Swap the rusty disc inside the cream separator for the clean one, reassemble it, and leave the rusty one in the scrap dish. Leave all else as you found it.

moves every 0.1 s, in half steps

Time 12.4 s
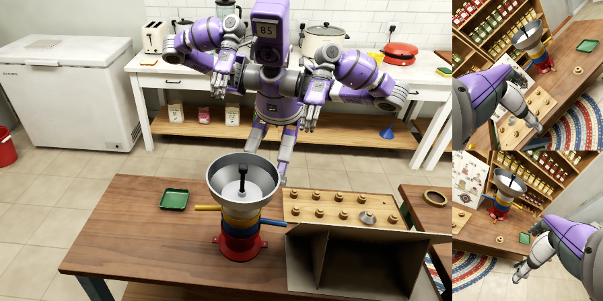C539 R501619489500600500460500408096t515488623i521606624m504606625r487607622e447599541 L570633459500600500540500592096t515512623i521394624m504394625r487393622e647619475

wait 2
Li501500500r500511501
Li502500500m501500500r500542494
Li502500500m502500500r502564467
Lr503551448
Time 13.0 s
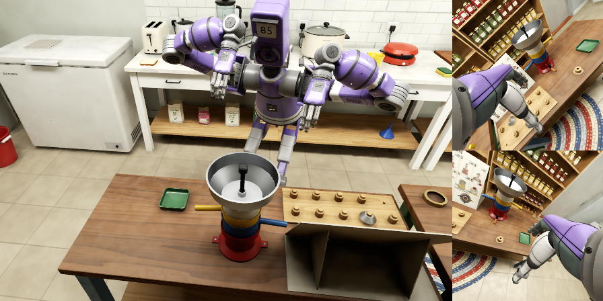C539 R501619489500600500460500408096t515488623i521606624m504606625r487607622e447599541 L570633459500600500540500592096t515512623i523395624m505394625r488437614e647619475

Lr502524455
Lr501503476
Lr500500492
Lr500500496
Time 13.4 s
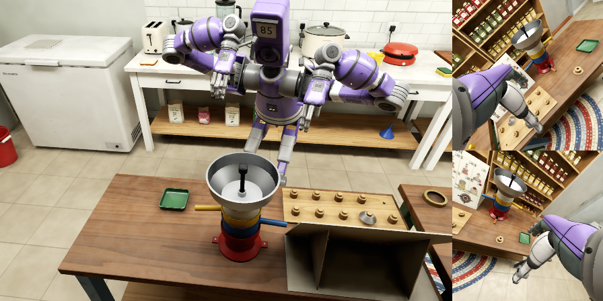C539 R501619489500600500460500408096t515488623i521606624m504606625r487607622e447599541 L570633459500600500540500592096t515512623i523394624m506394625r490460568e647619475

R500496500 L500496500r500500498
R501486502e501500487 L501486502e492498492
R501474502e502494480 L501472502e488492488
R500462500e504482483 L500464500e489480490
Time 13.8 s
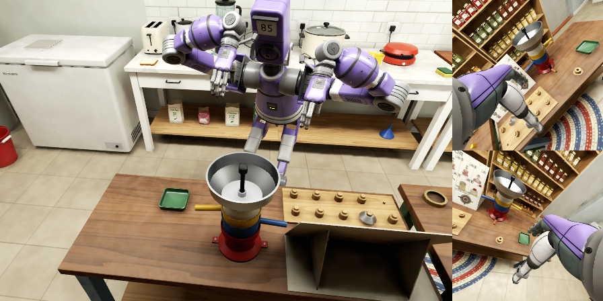C539 R501616490500600500460500408096t515488623i521606624m504606625r487607622e447599539 L571629459500600500540500592096t515512623i523394624m506394625r490460566e646618473

R501454502e505474487 L500456500e488472492
R501446502498500501500e508468488 L501444502498500501500e485468491
R500446500e509464492 L500444500e486466493
R502454499e507466495 L500456500e489466496
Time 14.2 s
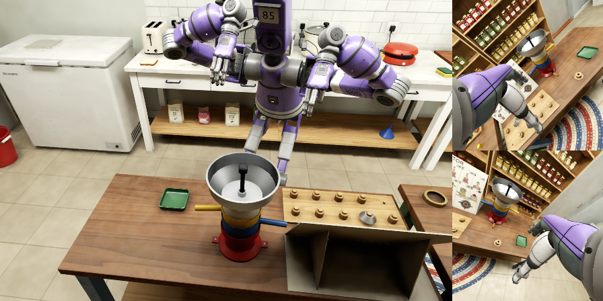C539 R501606490500600499460499408096t515488623i521606624m504606625r487607622e449592537 L571619459499600499540501592096t515512623i523394624m506394625r490460566e643611472

R500458500e506466498 L500460500e493468499
R500458500e505464502 L500458500e492466497
R500462500e503464503 L500462500e492470497
R500462500e502462504 L500462500e493468499
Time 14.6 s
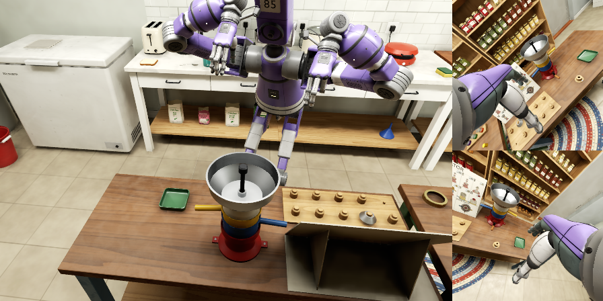C539 R501595490500600499460499408096t515488623i521606624m504606625r487607622e450584537 L571609459499600499540501592096t515512623i523394624m506394625r490460566e641604471

R499458498e504460505 L499458498e493464499
R499460498e503462503 L500458500e493466499
R500458500e503462503 L500458500e493466499
R500458500e503460503 L500458500e493466499
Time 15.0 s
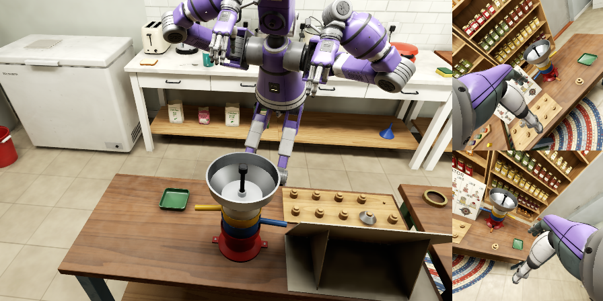C539 R501586490500600499460499408096t515488623i521606624m504606625r487607622e450576538 L571600459499600499540501592096t515512623i523394624m506394625r490460566e640597471

R500458500e503460503 L500458500e490466498
R500462500e502462504 L499462498e493468499
R499470498e500466504 L499470498e499472503
R498484496502500499500e499480503 L499484498502500499500e499482503
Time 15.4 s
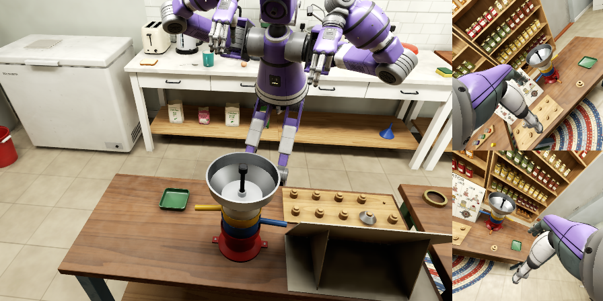C539 R501578490500600499460499408096t515488623i521606624m504606625r487607622e451567538 L571591459499600499540501592096t515512623i523394624m506394625r490460566e639590471

R499498498 L499498498
hold
hold
hold
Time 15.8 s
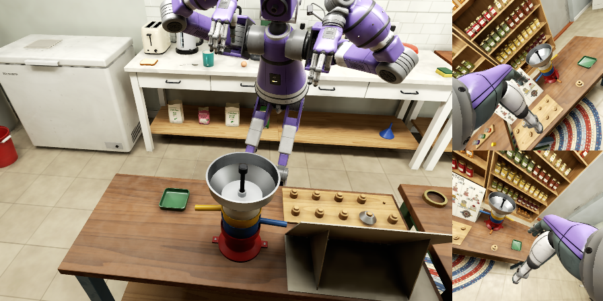C539 R501578489500600500460500408096t515488623i521606624m504606625r487607622e451567538 L570591459500600500540500592096t515512623i523394624m506394625r490460566e639589471

hold
Rt500504501i500497501m500496500r500496500 L498504496500508500500t500496501i501507501m500504500e511498506
Rt500509501i500491501m500491500r500491500 L497508493500518500500t500491501i501513501m500509500e525498513
Rt500511501i500489501m500488500r500488500 L498514490500526500500t500489501i500514501m500512500e532502519
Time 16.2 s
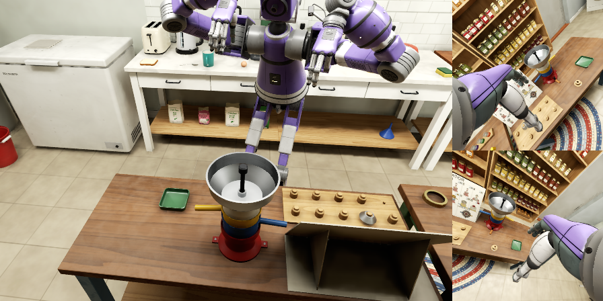C539 R501578489500600500460500408095t515492624i521602625m504602625r488602622e451567539 L570592458500600500545500589093t515508624i524402625m506398625r490460566e641589472

Rt500513500i500488500m500488500r500488500 L497518488500532500500t500487500i500512500m500512500e535506520
Rt500512500i500489500m500488500r500488500 L495520485500534500500t500488500i500511500m500512500e527510517
Rt500512500i500489500m500488500r500488500 L495520485500536500500t500487500i500511500m500512500
Rt500513500i500489500m500488500r500488500 L495520485498536501500t500486500i500511500m500512500
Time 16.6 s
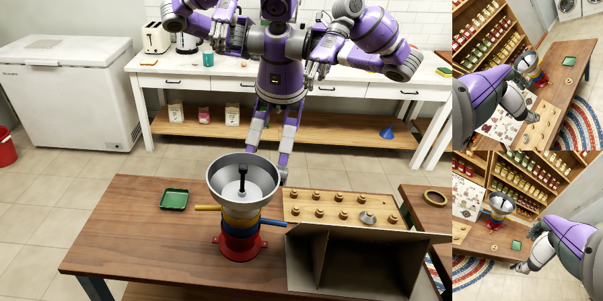C539 R501578489500600500460500408064t515507624i521586626m504587625r488587622e451567538 L569596455501600500567500574063t515493624i524417626m506413625r490460566e647591476

Rt500512500i500489500m500488500r500488500 L495520485499536503500t500488500i500512500m500512500
Rt500510500i500488500m500488500r500488500 L495520485501536502500t500490500i500512500m500512500
Rt500509500i500488500m500488500r500488500 L495520485500536500500t500491500i500512500m500512500
Rt500509500i500488500m500489500r500489500 L495520485500538500500t500491500i500506500m500511500
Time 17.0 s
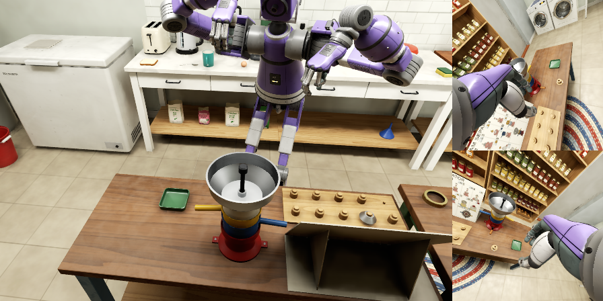C539 R501578489500600500460500408036t515521624i521572626m504572625r488571622e451567539 L568601451500600500585500553034t515479624i524432626m506429625r490460566e648596477

Rt500509500i500494500m500495500r500495500 L495520485500536500500t500492500i500504500m500505500
Rt500503500i500496500m500496500r500497500 L495520485500536500500t500497500m500504500
Rt500501500m500499500 L495522485500536500500t500501500m500501500
Rt500506498i500495498m500497499 L494522485500536500500t500494499i499504499m500505499r500500499
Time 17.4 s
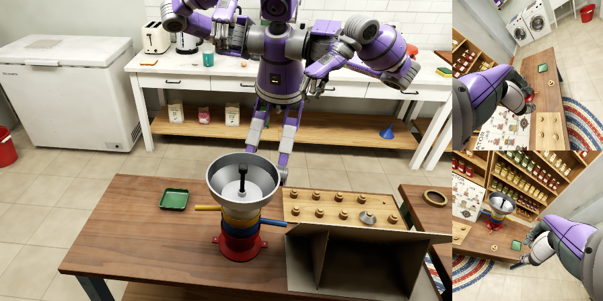C539 R501578489500600500460500408023t515527625i521565626m504565625r488565622e451567539 L567606448500600500596500528023t515473624i524436626m506435625r490460566e647599476

Rt500502500i500499500m500499500 L494520485500536500500t500498500i500500499m501500500r500499500
Ri500501500 L495520485500536500500t500495499i500502499m500502499
L496518486498532501500t500501500i500498500m500498500r500500501
L498514490499524498500
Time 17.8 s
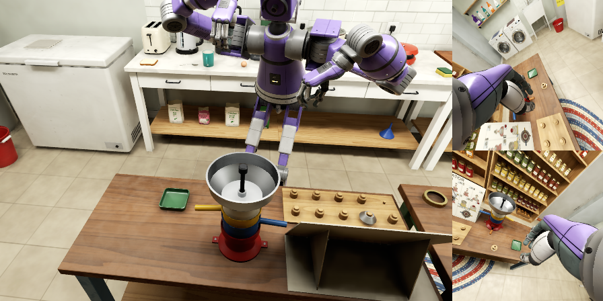C539 R501578489500600500460500408020t515529624i521564625m504564625r488565622e451567539 L566610445499600500600501502017t515469624i524437625m506437625r490459566e643602473

L498508494499516498500
L498504496500508500500
hold
L500500500
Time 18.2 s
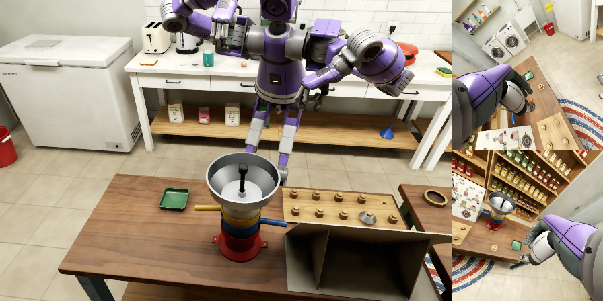C539 R501578489500600500460500408020t515529624i521564625m504564625r488565622e451567539 L566611444500600500600500494020t515471624i523436625m506435625r490460566e641603472

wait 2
R502502499
R508506499502498495500
R516512497503496488500
R523516499505494482500e494508502
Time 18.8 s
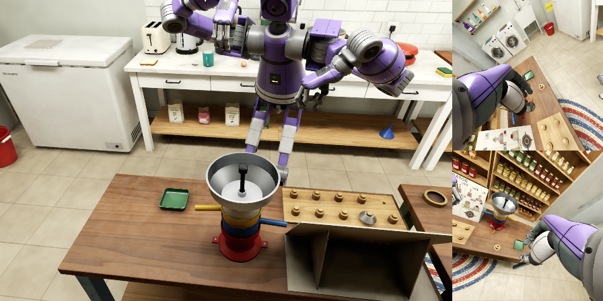C539 R502579489503600501461502408020t515529624i521564625m504564625r488565622e451568538 L566611444500600500600500494020t515471624i523436625m506435625r490460566e641603472

R532520499509492476500e493510503
R542524501512490468500e494514501
R552526504516490461500e492522497
R560522507518492455500e491526495
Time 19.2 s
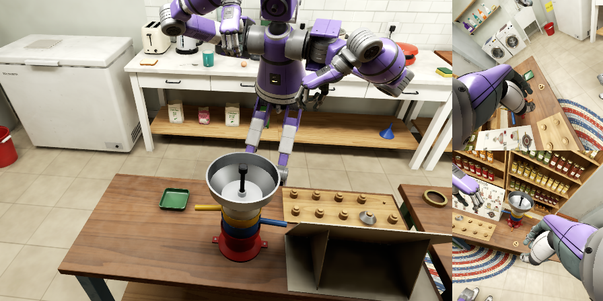C539 R513584490526596511471519406020t515529624i521564625m504564625r488565622e449571538 L566611444500600500600500494020t515471624i523436625m506435625r490460566e641603472

R566516511521492447500e490528498
R569508514525494441500e489530500
R572496515530498435500e489532500
R572482515536502428500e487538501
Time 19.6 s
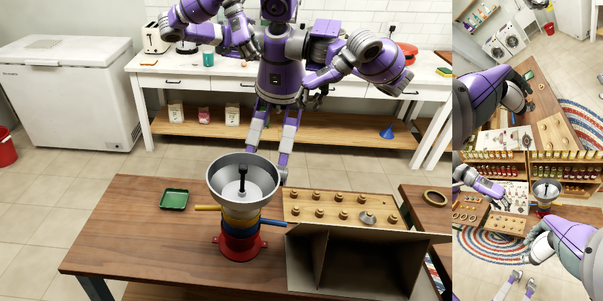C539 R529585493563572529489546412020t515529624i521564625m504564625r488565622e447577537 L566611444500600500600500494020t515471624i523436625m506435625r490460566e641603472

R568464512540506422500e487542501 Le503492501
R556446504547510417500e488544503
R542428491555516411500e487546506
R521416473562522408500e488548507
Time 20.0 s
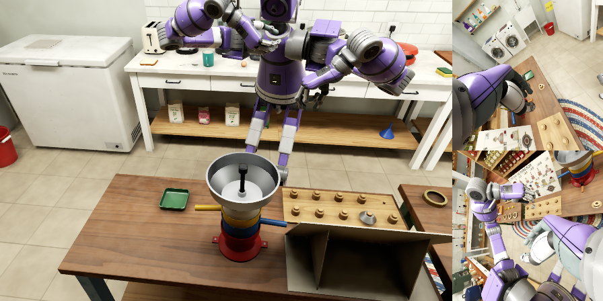C539 R543571495592510538520571433020t515529624i521564625m504564625r488565622e445586538 L566611444500600500600500494020t515471624i523436625m506435625r490460566e642602472

R496412451571526406500e489548509
R468416431581526406500e490546511
R445428417588526407500e490544513
R426444410593524412500e491538515
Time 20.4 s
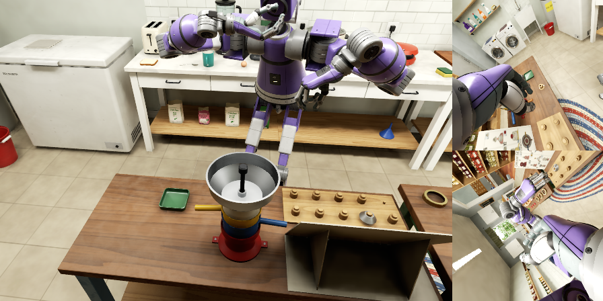C539 R539552482581442509557574464020t515529624i521564625m504564625r488565622e443596540 L566611444500600500600500494020t515471624i523436625m506435625r490460566e642602473

R417464409597518417500e493532514
R415482415600510418500e492522517
R423498429595502422500e495514513
R434512439594496425500e496510511
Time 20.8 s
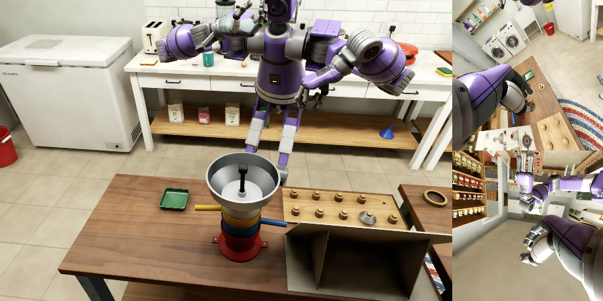C539 R520545461532422447593538500020t515529624i521564625m504564625r488565622e441601543 L566611444500600500600500494020t515471624i523436625m506435625r490460566e642602473

R444522450591494428500e496504511
R453534457590492431500
R461546465589492433500
R468560472590496437500e496496511
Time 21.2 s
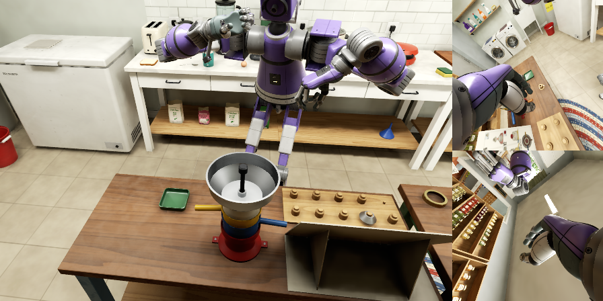C539 R506554447503473404596473510020t515529624i521564625m504564625r488565622e440601546 L566611444500600500600500494020t515471624i523436625m506435625r490460566e642602473

R474574481593498442500e497496508
R481586491591500450500e498496505
R485594505592504456500e498492505
R486596519590506466500e498492505
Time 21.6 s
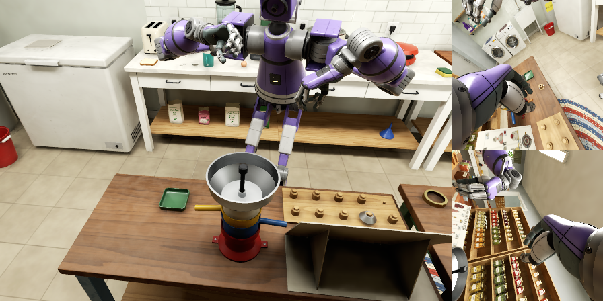C539 R502572445503533406580442483020t515529624i521564625m504564625r488565622e439600547 L566611444500600500600500494020t515471624i523436625m506435625r490460566e642602473

R485594531582506478500e498494505
R484586538573504488500e499494503
R483574542566504496500e500492500
R483562547557502501500e500492500
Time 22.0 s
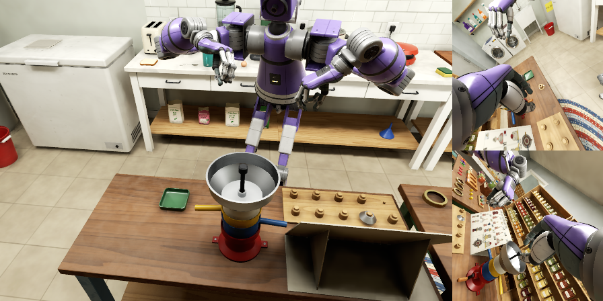C539 R498595455508583444569455444020t515529624i521564625m504564625r488565622e439599548 L566611444500600500600500494020t515471624i523436625m506435625r490460566e642602473

R482554549552500504500e500492500
R480546546546500506500e501494497
R482536543540500507500e501494497
R483528540534498507500e501496497
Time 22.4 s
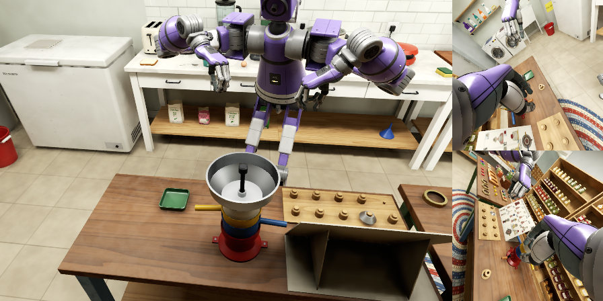C539 R495606465506596473570477433020t515529624i521564625m504564625r488565622e439597549 L566611444500600500600500494020t515471624i523436625m506435625r490460566e642602473

R484522538529498507500
R488518533525498507500
R490512526519498505500
R492508521514498503500
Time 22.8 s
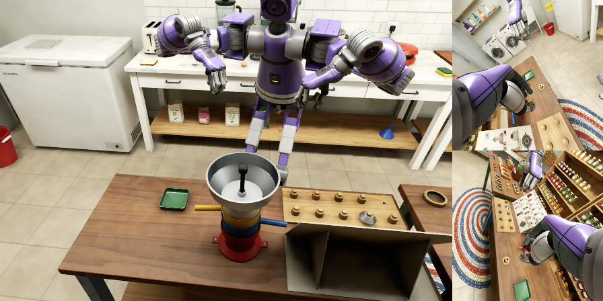C539 R491611474501600495572496431020t515529624i521564625m504564625r488565622e439596549 L566611444500600500600500494020t515471624i523436625m506435625r490460566e642602473

R493506514510498502500
hold
R501500502503500501500
hold
